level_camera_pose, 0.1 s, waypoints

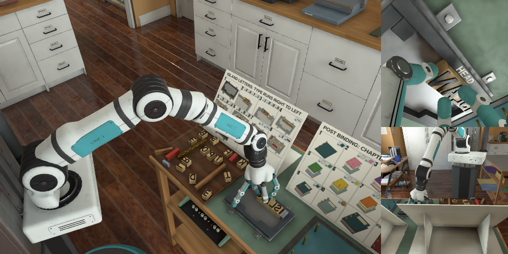R 220 1012 702, 18 96 -21, 63 -28 -73, 35, tips 0 -26 147, 112 -36 130, 15 21 147, -15 21 147, -113 -37 129. Base. Camera 1057, -3 68 73, 100 5 0
R555753426518596479563472427035t500500500i500500500m500500500r500500500l500500500 B500500500

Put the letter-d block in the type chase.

R554749426519596479563472427035t500499500i500500501m500501500l500501501
